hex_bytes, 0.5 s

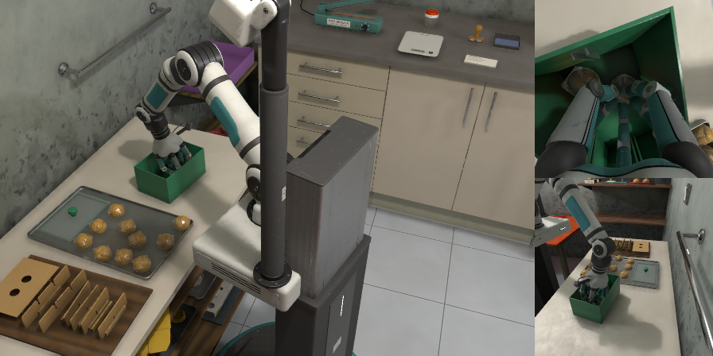R -303 1173 1549, 28 96 3, -23 10 -97, 19, tips 0 -17 147, 17 -5 147, 10 14 146, -11 14 146, -17 -5 147. Base. Camera 1223, 0 62 79, 100 0 0

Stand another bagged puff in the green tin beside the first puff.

83D78F82695A8DF867E08800800800800800800800800800800800800800800800800800800
